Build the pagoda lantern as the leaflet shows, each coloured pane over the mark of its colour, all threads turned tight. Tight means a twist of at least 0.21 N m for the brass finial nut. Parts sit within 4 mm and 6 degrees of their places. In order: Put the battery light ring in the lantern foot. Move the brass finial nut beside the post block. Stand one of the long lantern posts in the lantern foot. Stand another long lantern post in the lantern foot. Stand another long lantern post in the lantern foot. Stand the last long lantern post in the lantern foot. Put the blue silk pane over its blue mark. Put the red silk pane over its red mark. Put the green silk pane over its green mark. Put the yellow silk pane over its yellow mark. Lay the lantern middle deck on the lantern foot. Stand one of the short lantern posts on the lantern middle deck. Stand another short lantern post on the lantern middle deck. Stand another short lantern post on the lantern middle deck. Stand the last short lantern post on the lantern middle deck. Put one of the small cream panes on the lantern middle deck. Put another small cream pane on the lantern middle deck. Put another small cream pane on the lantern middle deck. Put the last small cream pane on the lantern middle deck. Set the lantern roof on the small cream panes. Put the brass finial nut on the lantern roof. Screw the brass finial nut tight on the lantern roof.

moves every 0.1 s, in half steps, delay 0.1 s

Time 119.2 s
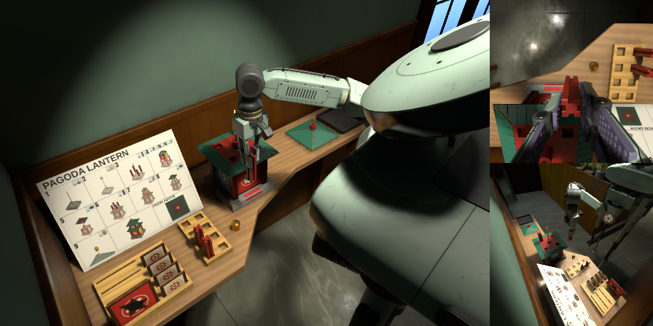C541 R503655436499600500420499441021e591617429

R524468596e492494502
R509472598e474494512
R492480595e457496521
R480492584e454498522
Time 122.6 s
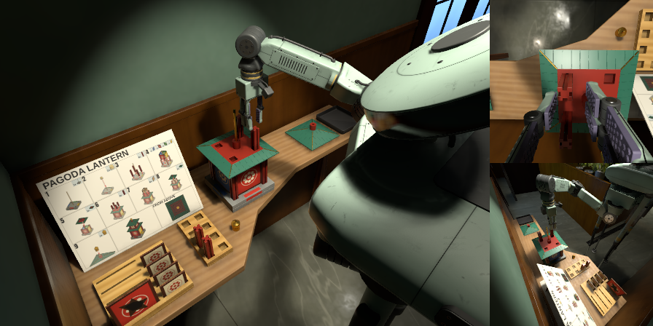C541 R503645466500600500420500441035e582613432

R449526425e485498505
R445542420e483500506
R445548420e476504509
R445548420e469506512
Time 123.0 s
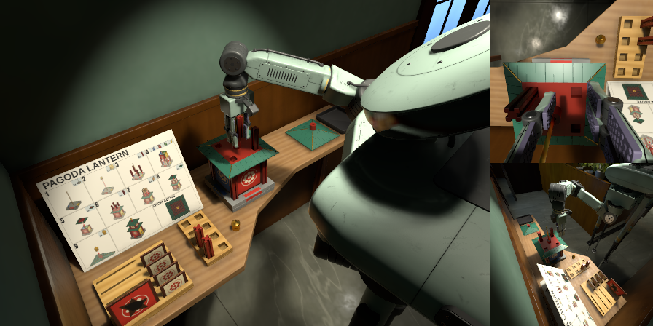C541 R492650450500600501420501441038e578612433

R443548419
R445548420
R443550419
R444546422e446502512
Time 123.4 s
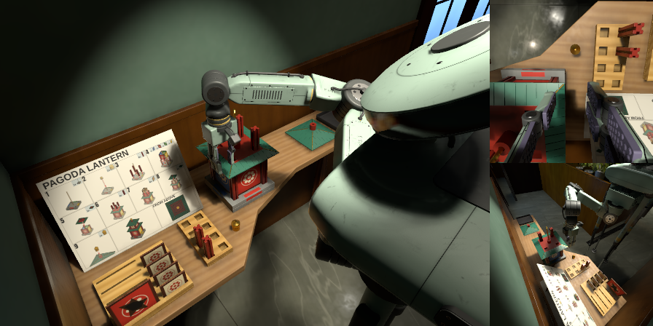C541 R480661432500600501420501441038e570614436

R443548419e438498510
R447548422e437502509
R448554423e432508508
R453560435e436512506
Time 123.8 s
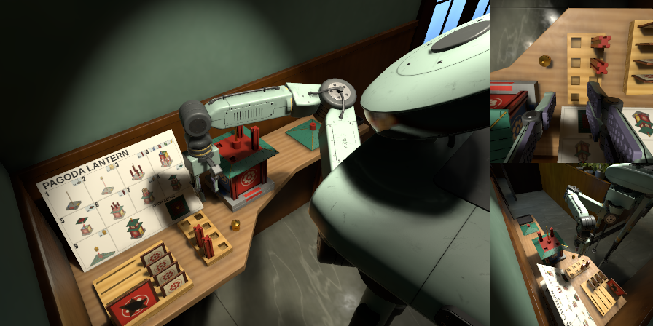C541 R468672415500600500420501441038e557614438

R460568446
R475562464
R488548481
R496526495
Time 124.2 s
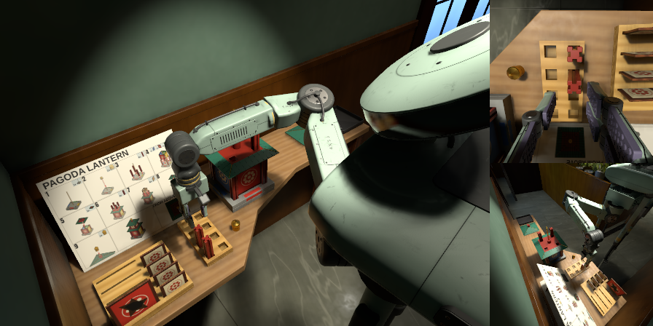C541 R461686404500600500420500441038e544618439

R500510500
hold
R500500500500502500500
R500500500
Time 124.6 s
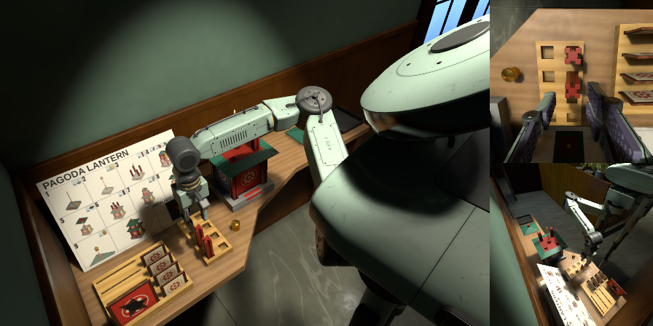C541 R461688404500600500419500441038e544620440

hold
R500508500
R498522499
R498536499
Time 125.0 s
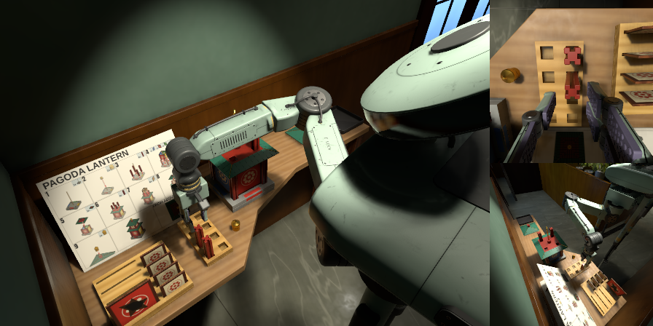C541 R461689404500600500419500441038e543620440

R500546500499500502500e495520504
R500540500e498514503
R500526500
R500514500500500500472
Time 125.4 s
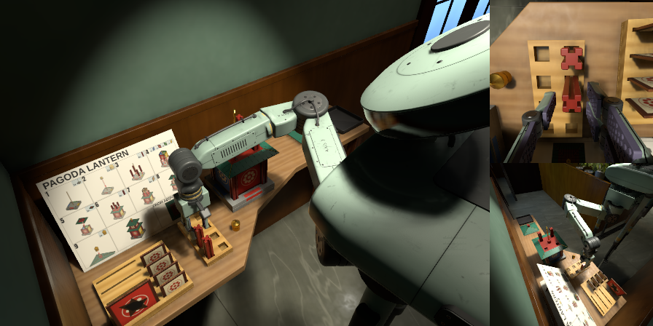C541 R461698404500600500419499441038e543624441

R500508500
R500504500
hold
hold
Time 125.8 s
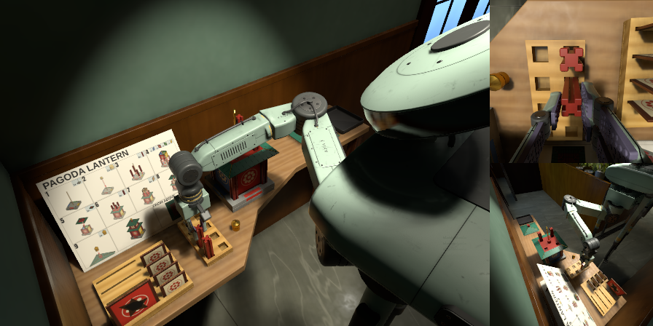C541 R461699404500600500419499441022e542625441

hold
hold
hold
R500484500
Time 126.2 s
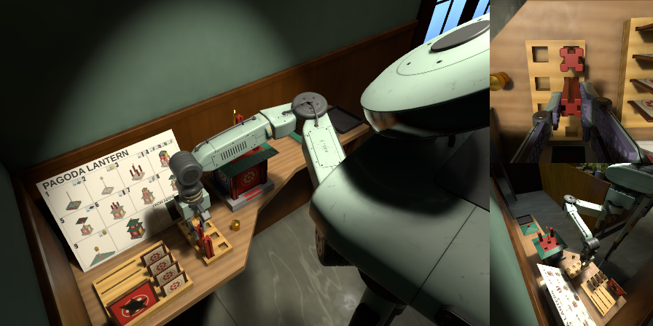C541 R461699404500600500419499441021e542625441

R499466502
R501438505
R503414511e516458489
R505402526e524454487
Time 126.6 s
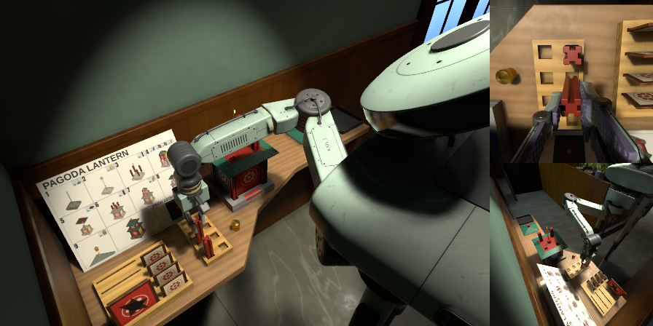C541 R461689405499600500419499441021e543622441

R508402545e528462489
R512410561e531472491
R516418575e530480492
R518430583e527484493
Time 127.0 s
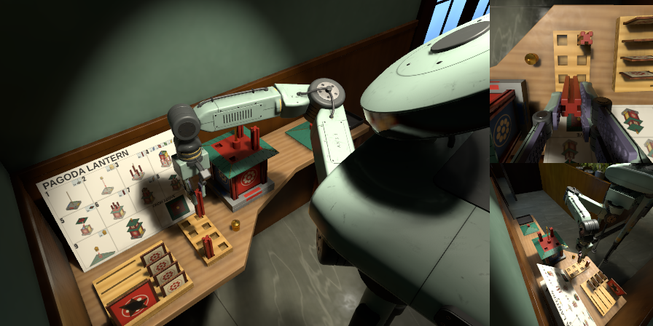C541 R463669415499600499419499441021e550614438

R519438593e525486494
R518448595e519490495
R519450600e514494497
R521456601e507494497
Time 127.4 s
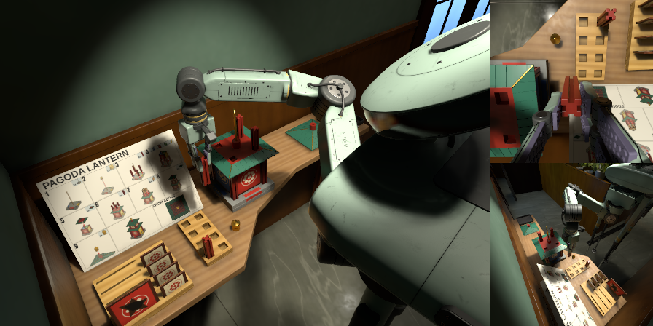C541 R467656435499600499419499441021e555611437

R522460604e501496498
R521464606e494496499
R520472603e486498501
R520484603e483502501
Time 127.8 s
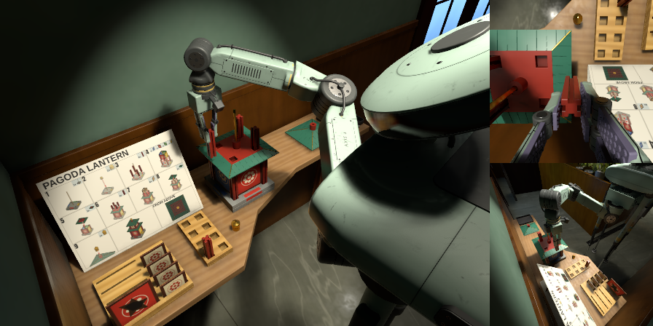C541 R471647458500600499419499441021e556610437

R517500592e484508504
R511516563e490510506
R504524528
R501518510503498499500
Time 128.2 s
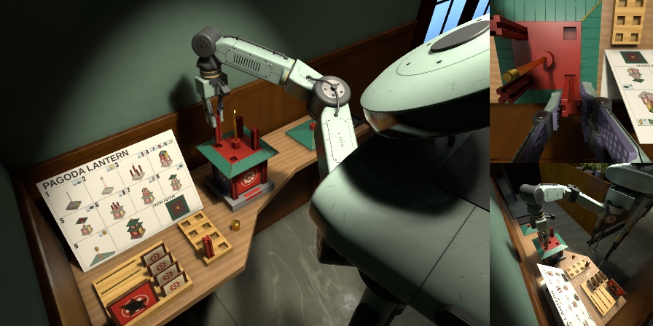C541 R474647474500600499419499441021e553612437

hold
hold
hold
R497510501
R496520500
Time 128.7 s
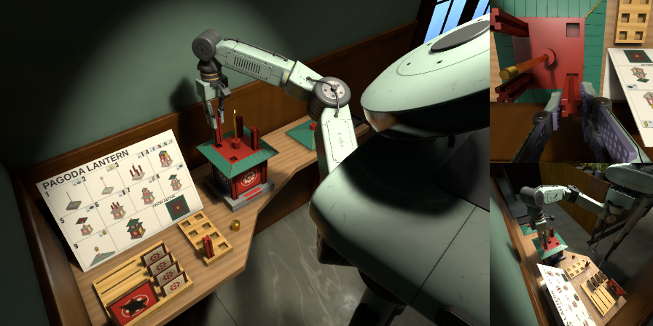C541 R474649475500600500419500441021e553613438

R498524499
R500524500
R500522500
R500520500
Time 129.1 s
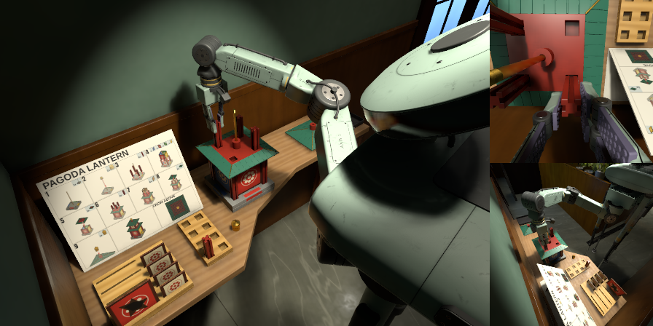C541 R474653475500600500419500441021e554615439

R500514500
hold
hold
R500500500500502500514
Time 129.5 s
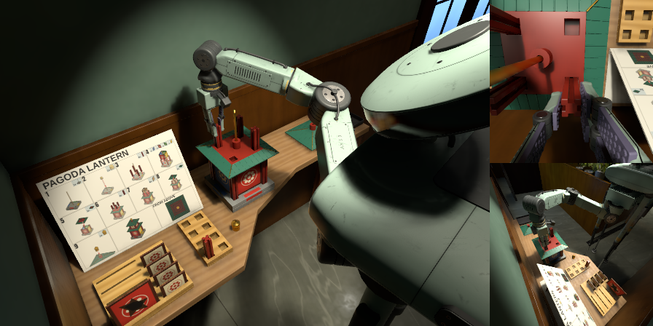C541 R474656475500600500419500441021e554617439

hold
hold
hold
R500498500
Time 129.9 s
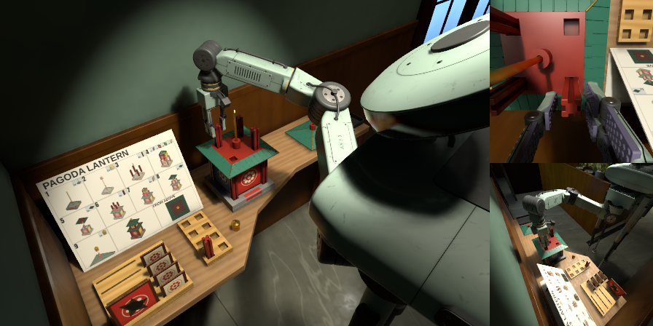C541 R474656475500600500419500441035e554617439

R500486500
R500470500
R500450496e492472490
R498442487e492466486
